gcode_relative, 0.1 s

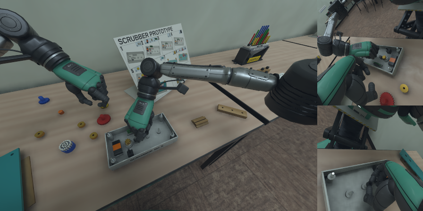R 435 47 26, -1 0 -100, -91 41 1, 2, tips 18 33 106, 18 58 108, 6 43 68, -10 41 61, -21 40 55. L 480 200 124, -1 0 -100, 20 98 0, 10, tips 17 -29 107, 17 -65 108, 6 -43 74, -10 -40 66, -22 -39 59. Base. Head 0 26. Camera 244 0 371, 69 0 -72, 0 -100 0

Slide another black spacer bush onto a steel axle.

T1 G91 G1 X-0.5 Y-0.1 Z-2.3 A0.0 B0.0 C0.0 S0.3
T2 G91 G1 X0.0 Y0.0 Z0.0 A0.0 B0.0 C0.0 S10.1
